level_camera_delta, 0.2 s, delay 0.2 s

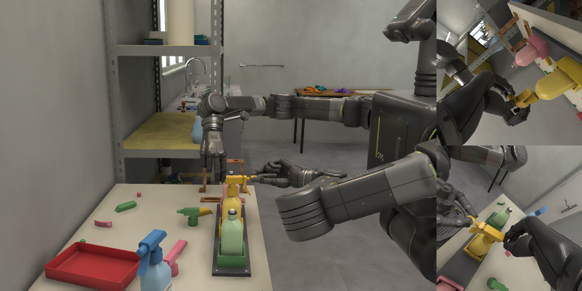R 3 373 1012, 0 100 -1, 8 -1 -100, 0, tips 16 44 124, 24 53 125, 6 51 125, -10 40 61, -21 40 55. L 114 377 1017, -100 2 -6, 6 -1 -100, 6, tips 14 -37 124, 23 -58 125, 5 -57 124, -10 -43 56, -22 -42 51. Base. Camera 564, 0 26 97, 100 0 0

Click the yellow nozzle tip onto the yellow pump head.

R502500499501497500501t500503499i500499500m500498499r500501499l500501499 L490501499501499499494t503476490i497514494m500512494r500500500l500500500 B500500500
